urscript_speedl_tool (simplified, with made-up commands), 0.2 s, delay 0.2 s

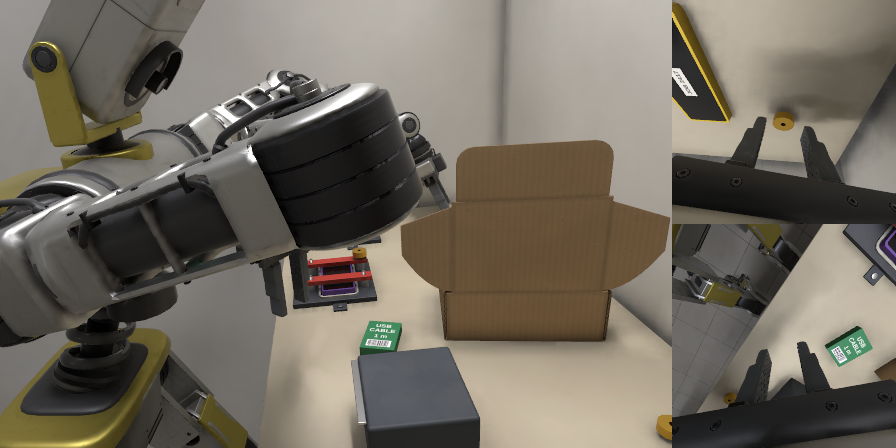R -88 311 560, 0 100 0, 62 0 78, 32. L 228 383 1101, 42 90 -9, 21 0 98, 42. Base. Camera 423, -3 35 94, 100 9 0

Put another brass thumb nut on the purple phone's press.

right: speedl(in_tool([0.000, 0.000, 0.000, 0.00, 0.00, 0.00]), a=5)
right: rq_move(180)
left: speedl(in_tool([-0.001, 0.002, 0.033, 0.00, 0.00, 0.00]), a=5)
left: rq_move(159)
set_base([0.000, 0.000, 0.00])
